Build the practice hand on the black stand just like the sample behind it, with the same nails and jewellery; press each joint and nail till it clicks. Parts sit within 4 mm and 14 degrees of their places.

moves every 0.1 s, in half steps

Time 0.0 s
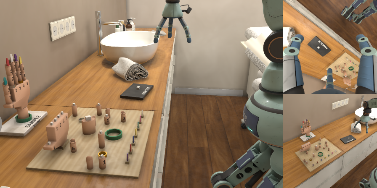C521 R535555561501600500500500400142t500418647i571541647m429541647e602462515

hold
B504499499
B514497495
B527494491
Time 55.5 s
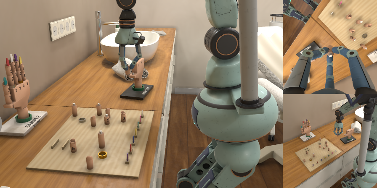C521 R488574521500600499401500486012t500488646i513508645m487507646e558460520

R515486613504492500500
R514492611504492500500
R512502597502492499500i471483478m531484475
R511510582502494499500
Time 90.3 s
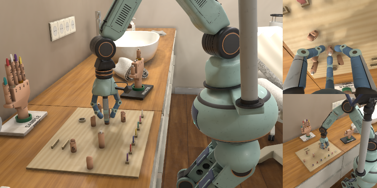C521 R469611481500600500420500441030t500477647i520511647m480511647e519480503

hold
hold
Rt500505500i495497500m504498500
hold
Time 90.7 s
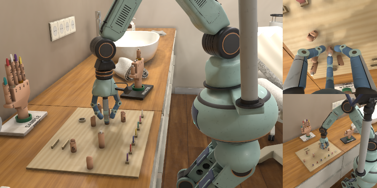C521 R469611481500600500420500441026t500479647i518510647m481511647e519480503

Rt500505500i495497500m504498500
Rt500505500i495497500m504497500
Rt500505500i495497500m504497500
Rt500503500i494497499m504497500
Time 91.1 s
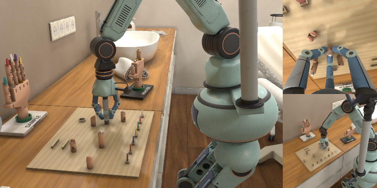C521 R469611481500600500420500441016t500484647i514508648m486508647e519480503

Rt500499500i499500499m505498500
Rt500511495i486492492m512494493
Rt500521489i475485483m523487484
Rt500522488i473485481m524487482
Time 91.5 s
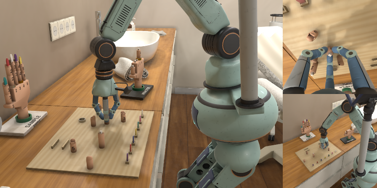C521 R469611481500600500420500441013t500485647i512507647m488507646e519480503

Rt500519489i476485483m521488485
hold
hold
R500492500
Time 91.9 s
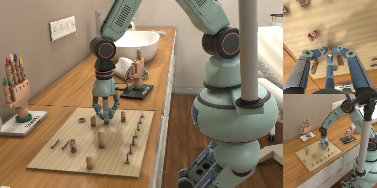C521 R469611481500600500420500441013t500486646i512508647m488507646e519480503

R502482504500498500500
R504466514
R508450525500496500500
R515434541500492500500
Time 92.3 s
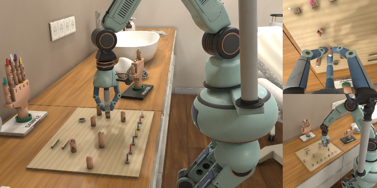C521 R470602485500600500421500438013t500486646i512508647m488507646e523476505

R520422557500488500500
R523422571502486499500t500520489i475483482m522487484
R526424582502484499500t500522487i472482478m525485481
R529430590502482499500t500524485i470480475m528484478
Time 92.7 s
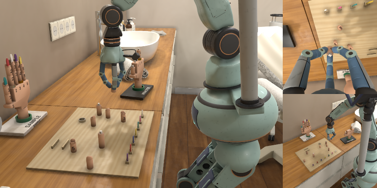C521 R475585502499600499429499430012t500486646i512507647m488507646e538466514

R530436592502480499500t500525484i469480474m529483477
R532438597501480497500
R532442597501480497500
R532448597502478499500
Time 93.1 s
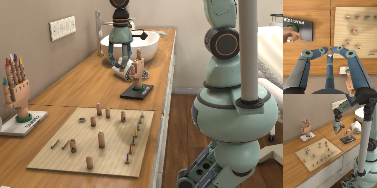C521 R483572523500600499441499420012t500486646i512507647m488507646e553461520

R532450602502478499500
R533452603504478498500
R533454605504478498500
R534458607502480499500
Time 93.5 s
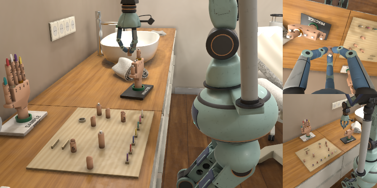C521 R490561545499600499454499411012t500486646i512507647m488507646e563459521

R534464607502482499500
R533470603504484498500
R532478597504486498500
R527492586502490499500
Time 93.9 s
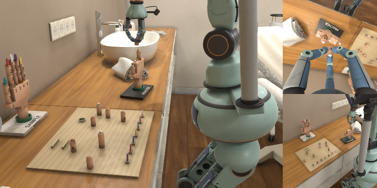C521 R497555566499600499465499406012t500486646i512507647m488507646e564458521

R521506571502492499500i469479473
R515522550
R509536531502498499500
R504544516502498499500t500523486i472480477m526485480
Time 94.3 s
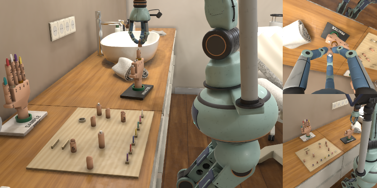C521 R500561576500600499468499405012t500486646i512507647m488507646e560459525

R502540506t500518490i477483483m520488486
R500530500
R500518500
Ri477483483
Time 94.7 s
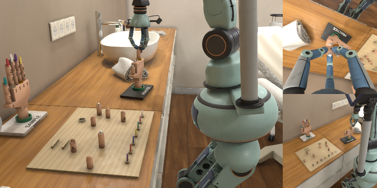C521 R501567576500600500468500405012t500486646i513507647m488507646e557460527

R500502500
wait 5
R500502500
R500506500499500498500
R499510498500498496500
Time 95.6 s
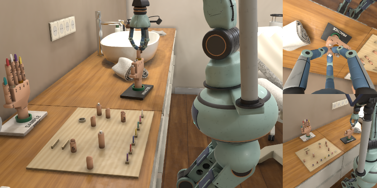C521 R501567576500600500468500405012t500486646i513507647m488507646e557460527

R499512498
R499514498
R502516499499500498500
R502518499
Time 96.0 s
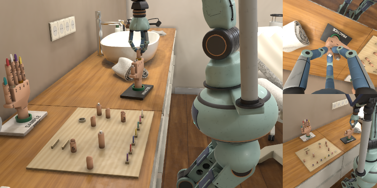C521 R501571576502600500469501405012t500486646i513507647m488507646e555461529

R500520500
R498520501
R500520500
R502518499t501520489i476482482m521487486
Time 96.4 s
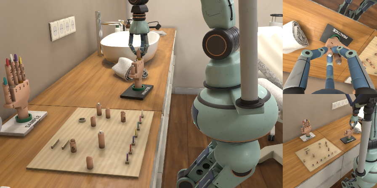C521 R500574576502600500469501405012t500485646i513507647m488507645e553461530

R500522500t501523487i473481479m524486483
Rt500525485i469483476m528484478
R502518499t500526484i468482474m529484477
R502510499
R502502499
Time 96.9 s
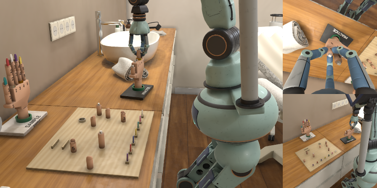C521 R501574576502600500469501405012t500486646i512507646m488507645e553461530

R500498500
R500494500
Rt500523487i471483478m527484480
R500494500t500524485i470482476m528484478
Rt500525484i468481474m529483476
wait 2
Rt500513493i482489489m516491490
Rt500499500i499500500m501500500
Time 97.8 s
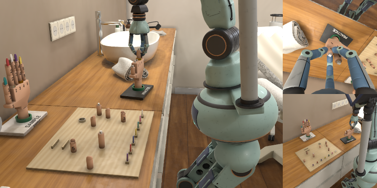C521 R500574576503600500469500405013t500485646i512508647m488507646e553461530

Rt500498500i502501500m498501500
Rt500496500i503502500m497502500
Rt500494500i507504499m494503500
Rt500493500m494504500
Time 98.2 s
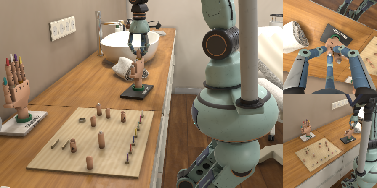C521 R500573576503600500469500405024t500480646i517510647m483510646e553461530

Rt500496500m496502500
Ri502500500
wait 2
R500494500i499500500
R500484500
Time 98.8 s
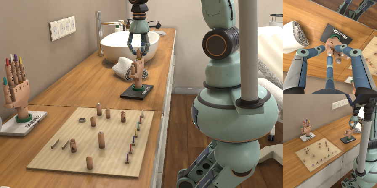C521 R500573576503600500469500405030t500477646i520511647m480511646e554461529

R499472498
R500462496
R497458484
R493456468
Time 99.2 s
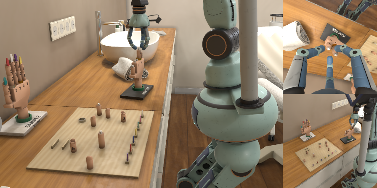C521 R500565574502600500469501405030t500477646i520512647m480511646e557460526

R488468446
R481480423
R478496405499498503500
R476506395
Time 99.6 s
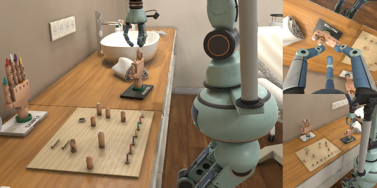C521 R497560562502600500469501405030t500477646i520512647m480511646e563458521

R475516389499500503500
R474522387497500503500
R473526390
R474528387
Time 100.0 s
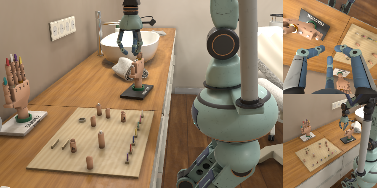C521 R491565535500600501470501405030t500477646i520512647m480511646e564458520

R475530389
R474534392
R474536392
R472536388
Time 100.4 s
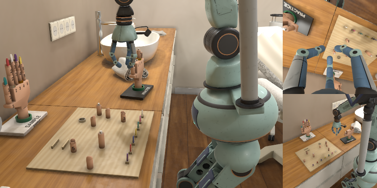C521 R485571510500600501470501405030t500477646i520512647m480511646e556460519

R473538390
R473540390
R476540391
R476542391
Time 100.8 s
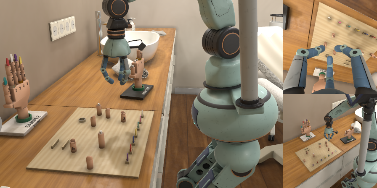C521 R479580486500600501470501405030t500477646i520512647m480511646e543464512

R475542393
R474542392
R476544395
R476542402
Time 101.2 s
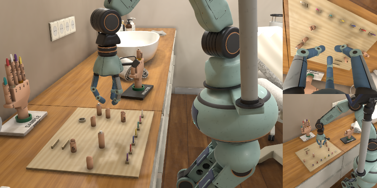C521 R474589463500600501470501405030t500477646i520512647m480511646e531472499

R478540412
R481536419
R484530437
R489524453
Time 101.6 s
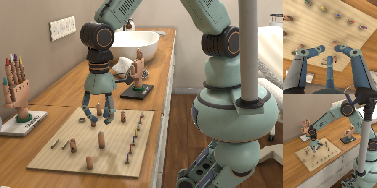C521 R470596446500600501470501405030t500477646i520512647m480511646e524481488

R492516471
R496508484
R500504494
hold
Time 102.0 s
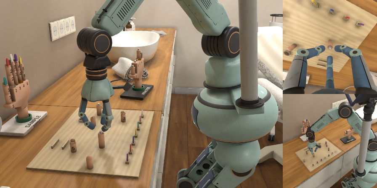C521 R468598441500600500470500405030t500477646i520512647m480511646e522483486

R500500500
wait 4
R500502500
R500504500
R500510500
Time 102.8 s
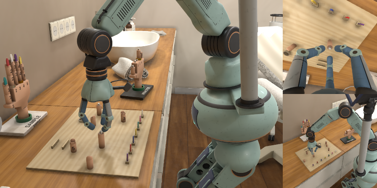C521 R468599441500600500470500405030t500477646i520512647m480511646e522484486

R500516500500502500500
R500524500
R500530500
R502526499
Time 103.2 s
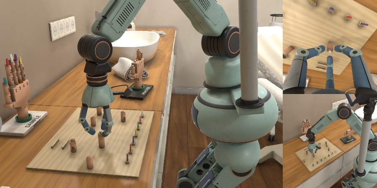C521 R468603441500600500469500405030t500477646i520512647m480511646e520486484

R500516500
R500508500
hold
hold
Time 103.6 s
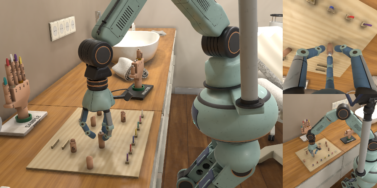C521 R469606441500600500469500405030t500477646i520512647m480511646e519487484

Rt500504500i496497500m503498500
hold
Rt500504500i496497500m504498500
Rt500504500i495498500m504498500
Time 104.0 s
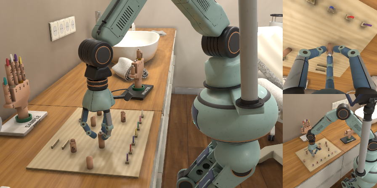C521 R469606441500600500469500405021t500481646i516509647m484509646e519487484

Rt500504500i495498500m504498500
Rt500504500i495498500m504498500
Rt500499500i500499500m504498500
Rt500505498i493495496m506496497
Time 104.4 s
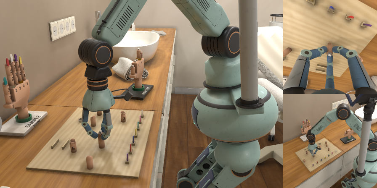C521 R469606441500600500469500405017t500483647i514508647m487508647e519487484

Rt500515492i480488487m518490488
Rt500523486i471484478m526485480
Rt500519490i477487484m520488486
Rt500518491
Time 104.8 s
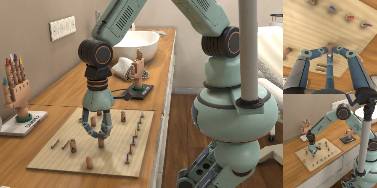C521 R469606441500600500469500405013t500485646i512507646m488507645e519487484

Rt500517491
hold
hold
R501494502
R501486508500504500500
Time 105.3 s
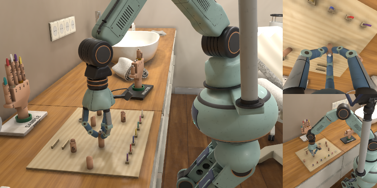C521 R469605442500600500469500405013t500485646i512507646m488507645e520487484

R506476524500510500500
R509466542500518500500
R514458565500534500500
R518452584499548498500
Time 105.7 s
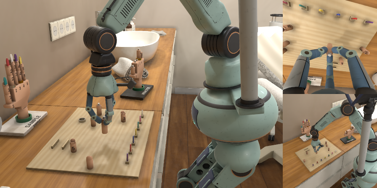C521 R471597453499600499450499413013t500485646i512507646m488507645e524480491

R521450597501560497500t500519489i477486483m521488485
R524450603502570499500t500521488i474485481m524486483
R524450605502578499500t500524486i471483477m526485479
R524452605501584497500t500524485i470482476m528484478
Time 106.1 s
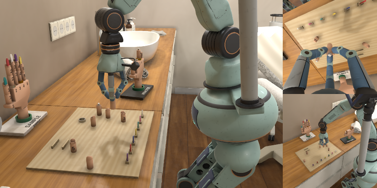C521 R476586475500600500412499452012t500485646i512507646m488507645e535469505

R523452605501590497500
R522452608502596499500
R523452607502598499500
R523454607502600499500
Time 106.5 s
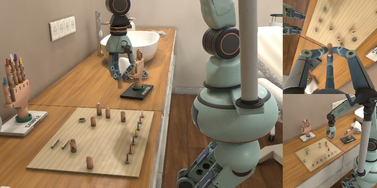C521 R482576499499600499403500523012t500485645i512507646m488507645e548462516

R524454609501602497500
R522454610501602497500
R522456608502596499500
R524458609502594499500
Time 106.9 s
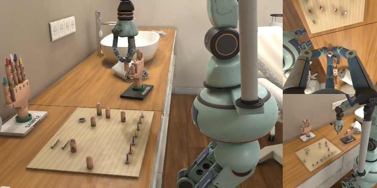C521 R487566523500600499444501583012t500485645i512507646m488507645e561459520

R526458613502592499500
R523462612502584499500
R523466612502576499500
R522472608503566497500
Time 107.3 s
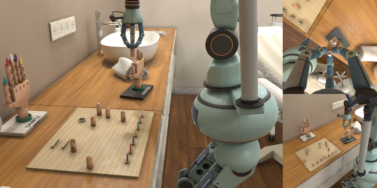C521 R493558547499600499503501600012t500485645i512507646m488507645e567458520

R520486598503554497500
R515500583502540499500
R513514562502528499500
R508524540504516498500m527483478
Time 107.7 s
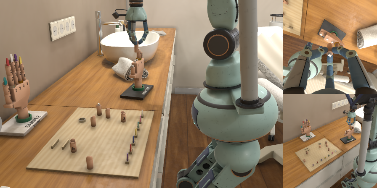C521 R496559562500600499530501595012t500485645i512507646m488507645e564458521

R503522518
R500516504t500519490i476485482m521486485
R500508500500500500500t500517491i478486485m519488487
hold
